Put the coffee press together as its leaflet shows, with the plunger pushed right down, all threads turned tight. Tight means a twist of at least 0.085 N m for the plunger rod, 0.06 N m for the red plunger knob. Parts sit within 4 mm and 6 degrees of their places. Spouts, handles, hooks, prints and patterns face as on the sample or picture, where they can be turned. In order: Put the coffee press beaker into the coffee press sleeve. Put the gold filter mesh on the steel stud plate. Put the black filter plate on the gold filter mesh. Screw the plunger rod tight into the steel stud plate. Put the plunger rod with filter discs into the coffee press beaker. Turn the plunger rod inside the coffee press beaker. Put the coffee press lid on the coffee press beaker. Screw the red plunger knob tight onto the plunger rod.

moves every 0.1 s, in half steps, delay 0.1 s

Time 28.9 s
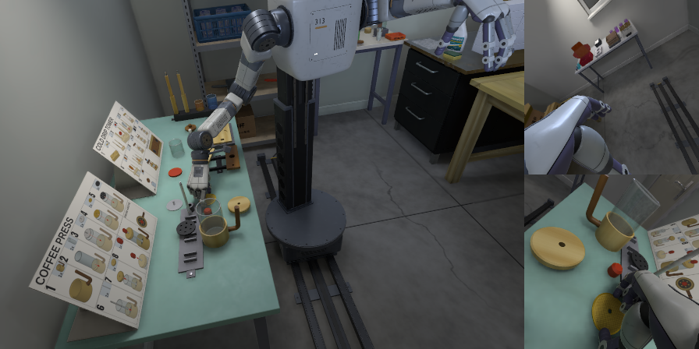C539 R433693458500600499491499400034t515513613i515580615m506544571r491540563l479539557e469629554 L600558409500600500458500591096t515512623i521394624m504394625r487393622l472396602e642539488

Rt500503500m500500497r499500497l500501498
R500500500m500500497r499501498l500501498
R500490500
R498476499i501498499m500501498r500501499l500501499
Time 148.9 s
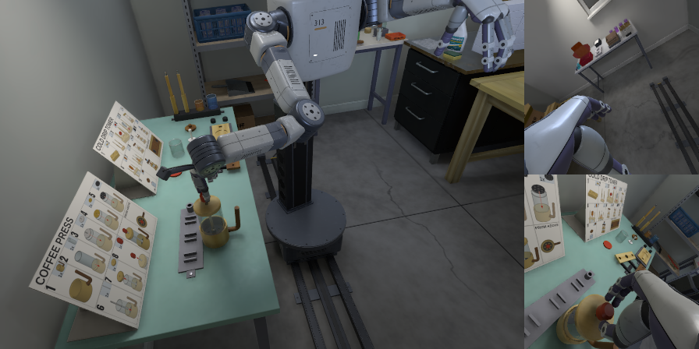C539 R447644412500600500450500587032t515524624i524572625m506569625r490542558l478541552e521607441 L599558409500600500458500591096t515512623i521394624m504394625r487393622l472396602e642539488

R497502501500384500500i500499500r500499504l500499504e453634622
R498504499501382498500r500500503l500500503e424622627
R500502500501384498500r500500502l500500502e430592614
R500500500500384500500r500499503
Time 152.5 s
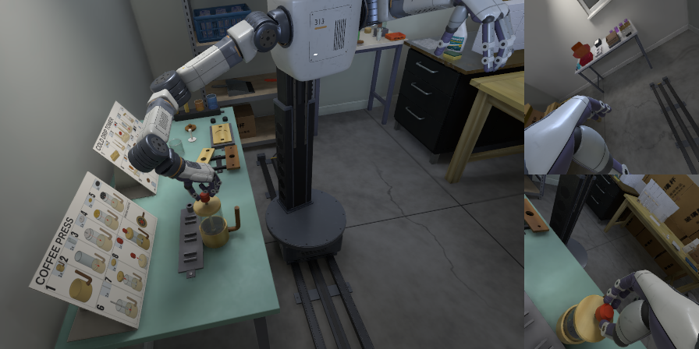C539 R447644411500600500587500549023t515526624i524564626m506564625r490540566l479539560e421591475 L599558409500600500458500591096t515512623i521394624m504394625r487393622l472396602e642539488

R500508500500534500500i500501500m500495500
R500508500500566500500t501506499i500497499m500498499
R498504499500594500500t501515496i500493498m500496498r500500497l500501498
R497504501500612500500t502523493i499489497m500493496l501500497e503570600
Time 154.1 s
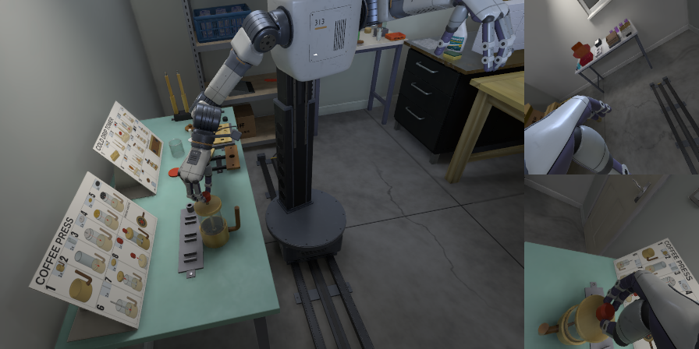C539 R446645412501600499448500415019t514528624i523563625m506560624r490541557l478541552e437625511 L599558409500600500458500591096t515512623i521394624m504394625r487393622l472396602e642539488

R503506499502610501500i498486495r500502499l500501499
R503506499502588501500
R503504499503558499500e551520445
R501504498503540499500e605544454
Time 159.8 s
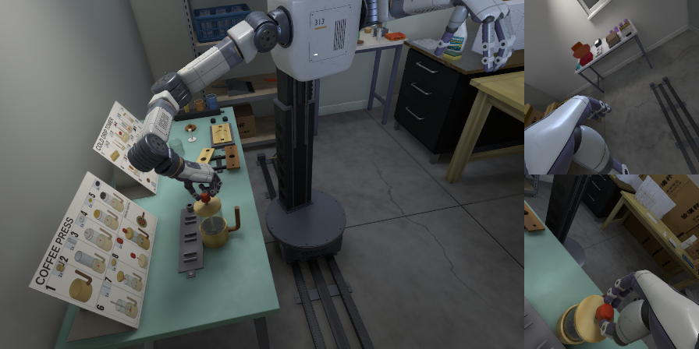C539 R447644411500600500589500546024t515527624i524565626m507566625r490540566l479539559e422593476 L599558409500600500458500591096t515512623i521394624m504394625r487393622l472396602e642539488

R500504500500516500500i500501499m500496500
R500508500500534500500t500499500m500496501
R497508501500566500500t501506499i500498500m500499500
R497506501500594500500t501516496i499493499m499496498r500500498l500501498e494544582
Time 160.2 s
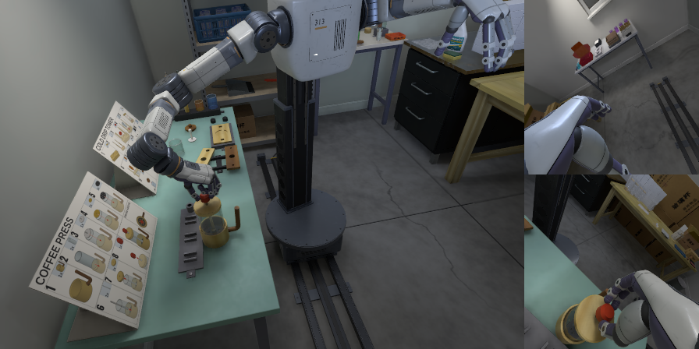C539 R447645411500600500595500532024t515525624i524566625m507562626r490540566l479539559e421594479 L599558409500600500458500591096t515512623i521394624m504394625r487393622l472396602e642539488

R497506501500612500500t502526492i498489497m499491495r500500497l501500497
R497506501500616500500t503528490i498487495m499488494r500500497l501500497
R497506501500618500500t503526491r500500497l501500497
R499506502500616500500t503526491i498486496m500488495r500500497
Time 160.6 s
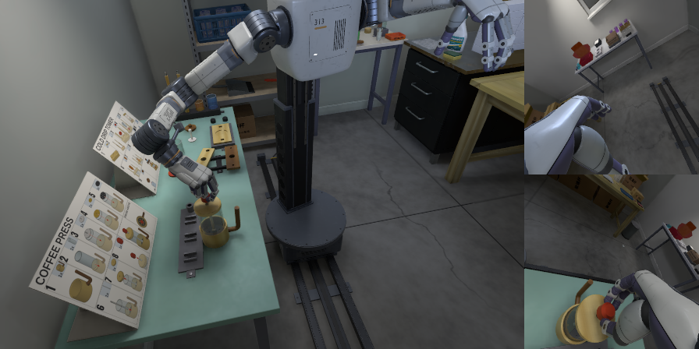C539 R446645411500600500592500460019t514529624i524564625m506562624r490540563l479539556e421604495 L599558409500600500458500591096t515512623i521394624m504394625r487393622l472396602e642539488

R499506502500616500500r500500497l500500498
R499506502500614500500r500500497l500500498
R499506502500616500500
R499506502500618500500r500501498l500501498e548558525
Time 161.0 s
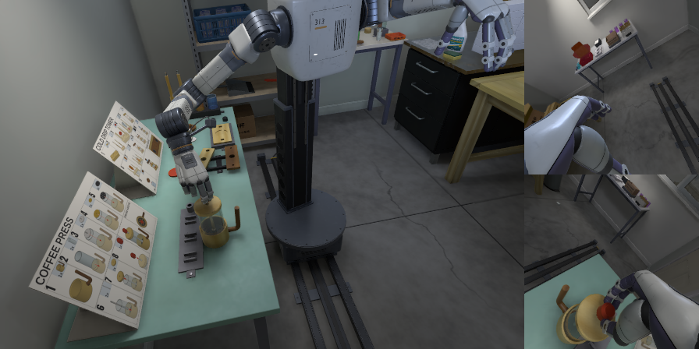C539 R446645412500600500538500407019t513529624i524564625m507562624r490540559l479539554e425611511 L599558409500600500458500591096t515512623i521394624m504394625r487393622l472396602e642539488

R502506501500618500500
R502506501500618500500
R501506498499616502500t506527491r499501498l500501499
R501506498502616501500
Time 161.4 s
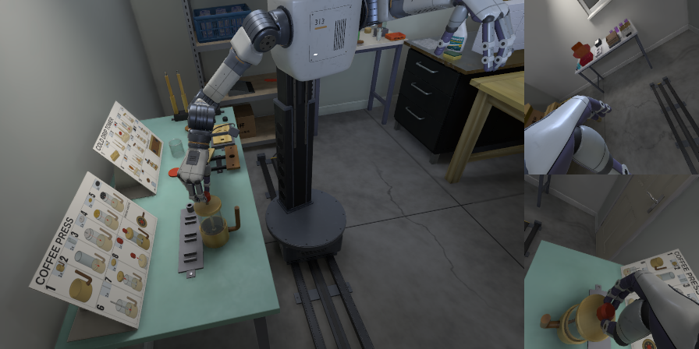C539 R446645412501600500461500408019t513529624i524563625m507562624r490541558l479540552e435623512 L599558409500600500458500591096t515512623i521394624m504394625r487393622l472396602e642539488

R501506498502618501500
R502506501502614501500i498486495r500502499l500501499
R503506499502590501500e574534424
R501504498502568501500e626552432
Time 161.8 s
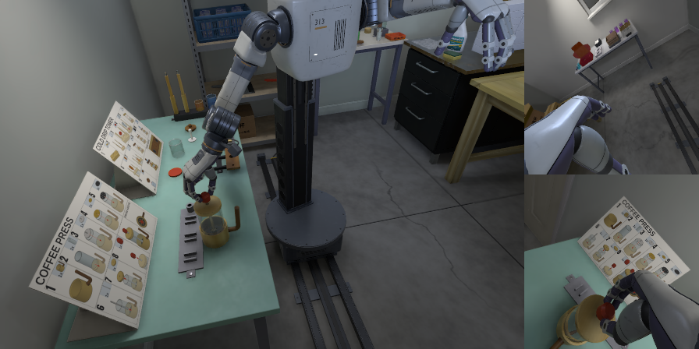C539 R446645412500600499408500460019t514529624i524564625m507562625r490542556l478542551e448633497 L599558409500600500458500591096t515512623i521394624m504394625r487393622l472396602e642539488

R501506498502554501500e662554439
R504506501503550499500e665538439
R503506499502558501500e650510431
R501506498502582501500e657484407
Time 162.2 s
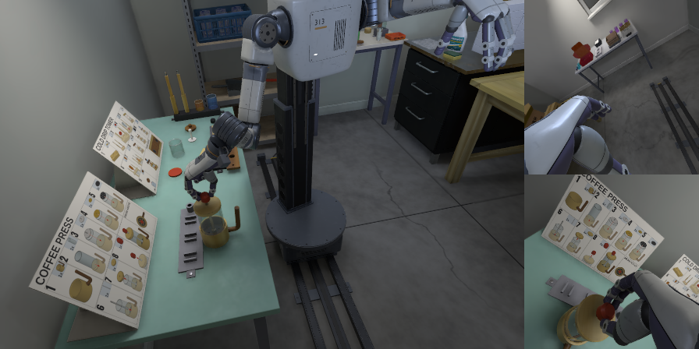C539 R446645412501600499400501496019t514529624i524564625m507562625r490543556l478542550e475641485 L599558409500600500458500591096t515512623i521394624m504394625r487393622l472396602e642539488

R503508499502592501500e650462395
R506514499503578499500e619454413
R504518498504558501500e582456437
R503522499503546499500e565458449
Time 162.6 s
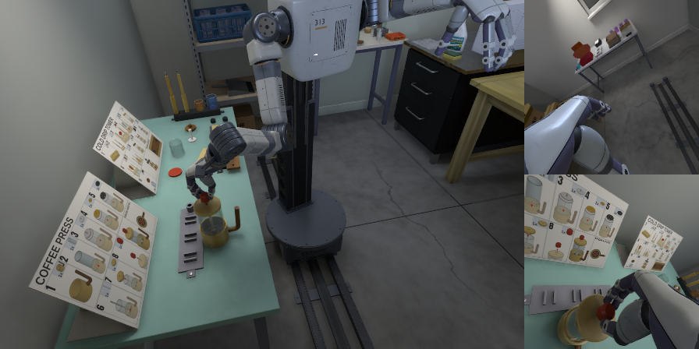C539 R446645412500600499412501548019t513529624i524563625m507562624r490543556l478542550e502636467 L600558409500600500458500591096t515512623i521394624m504394625r487393622l472396602e642539488

R501526498503544499500e556456451
R502526497503542499500t504527490i498487496e548454453
R503526495503542499500e541450453
R502526497503544499500e534446453
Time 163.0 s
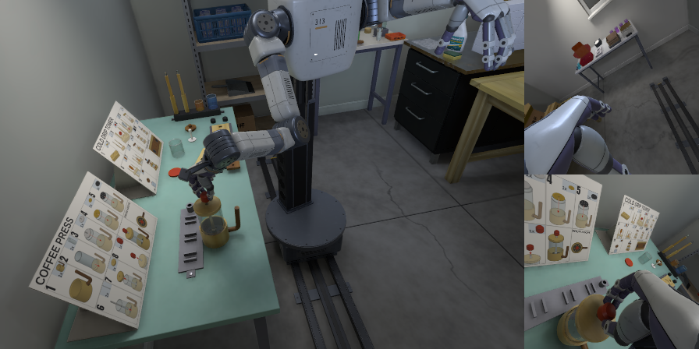C539 R446646412499600499430500571018t510529623i525562625m507563624r490543556l478542550e513627457 L600558409500600500458500591096t515512623i521394624m504394625r487393622l472396602e642539488

R502526497502544497500e527442451
R502526497502542497500e519442453
R503524495502538497500e512450460
Re504472479
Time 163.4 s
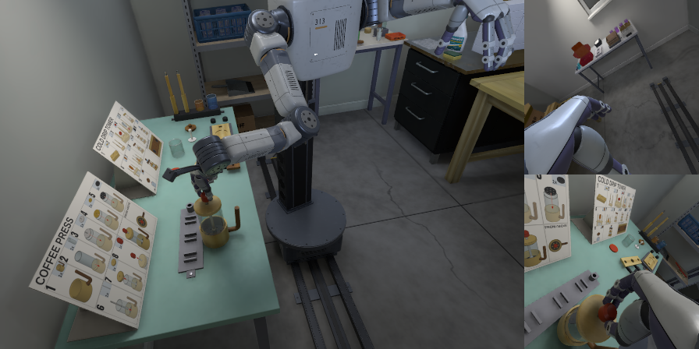C539 R446646412499600499454500589017t507530623i525561624m507563624r490543556l478542550e518615447 L600558409500600500458500591096t515512623i521394624m504394625r487393622l472396602e642539488

R501524496501508498500
hold
hold
R501512496t507516496i498494498m499492497
R501502496t501503500i500499500m500498500e509488494
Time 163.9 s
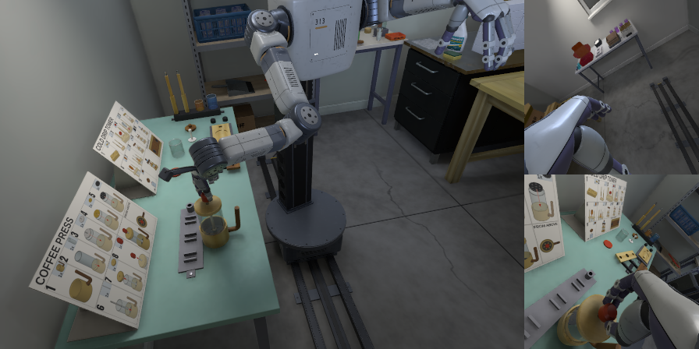C539 R446646412499600499459500591017t506530623i525561624m507563624r490543556l478542550e519611443 L600557409500600500458500591096t515512623i521394624m504394625r487393622l472396602e642539488

R501502496t500498500i500502500m500502500
R501498498t500497500i500504500m500504500
R503480499t502493500i500509500m500508500r500499501l500499501e509478489
R501452498t506486500i500516500m500515500r500499502l501497503e517456478
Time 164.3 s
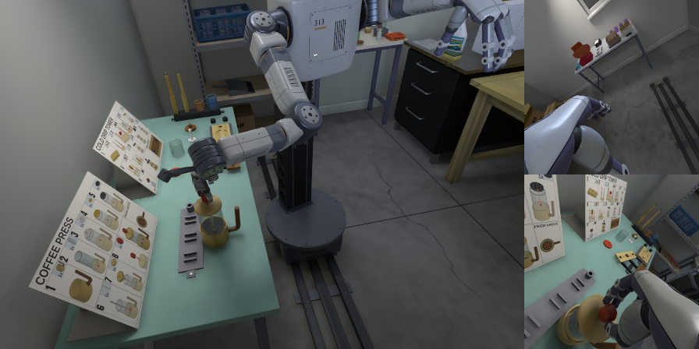C539 R446646412500600500459500591022t506527623i525563625m507565624r490543556l478542550e520609443 L599558408500600500458500591096t515512623i521394624m504394625r487393622l472396602e642539488

R501422498t507489501i499512501m500511501r500498506l500499504e526426464
R500410500t505494501r500499504l501498504e526416464
R500418500t503499501l501499505e520422470
R500442500m499500500r500498503e513440480
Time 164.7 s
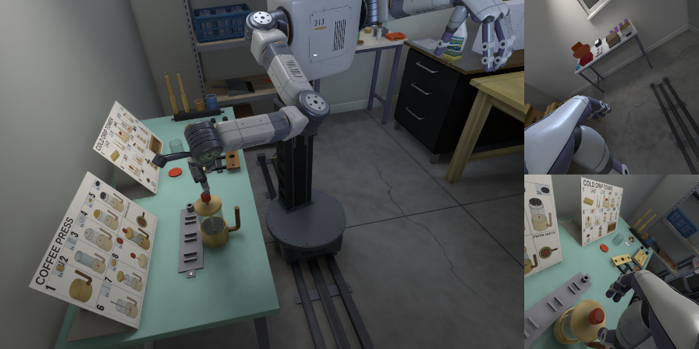C539 R447633412500600500459500591048t513515624i524578625m507579625r490541561l478540554e524597437 L599558409500600500458500591096t515512623i521394624m504394625r487393622l472396602e642539488

R500470500r500498503l500501503e507468490
Rt501500500r500499503l500500502e501488496
R500500500
Rr500501501
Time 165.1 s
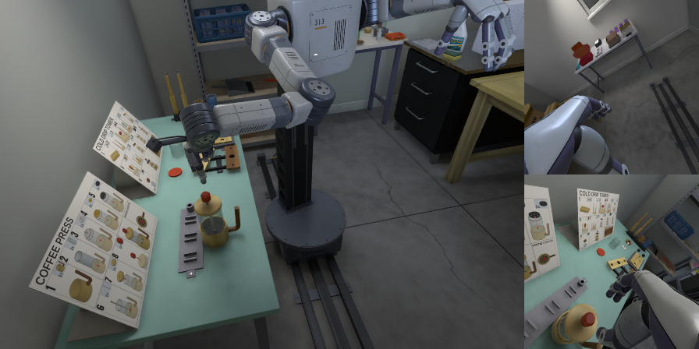C539 R447625412500600500459500591048t514515624i524578626m506579625r490539564l479539559e526589434 L599558409500600500458500591096t515512623i521394624m504394625r487393622l472396602e642539488

Rr500501501
Rr500501501
hold
Rr500500501
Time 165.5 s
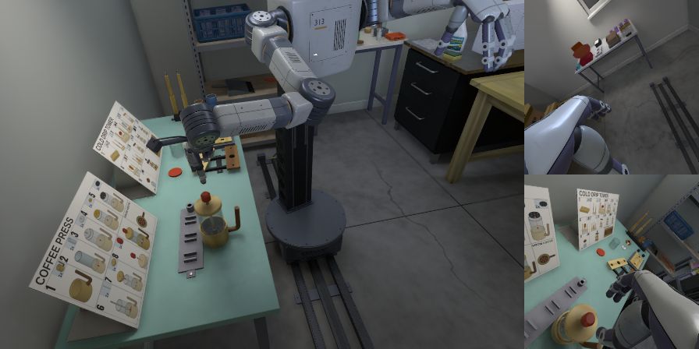C539 R447625412500600500459500591048t515515624i524578626m506579625r490540565l479539559e526589435 L599558409500600500458500591096t515512623i521394624m504394625r487393622l472396602e642539488

hold
hold
hold
hold
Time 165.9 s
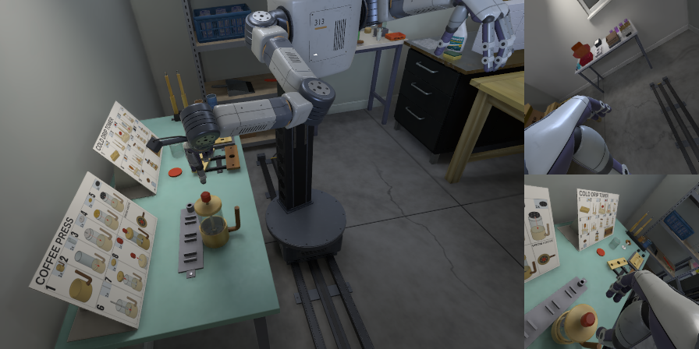C539 R447625412500600500459500591048t515515624i524578626m506579625r490540566l479539559e526589435 L599558409500600500458500591096t515512623i521394624m504394625r487393622l472396602e642539488

done
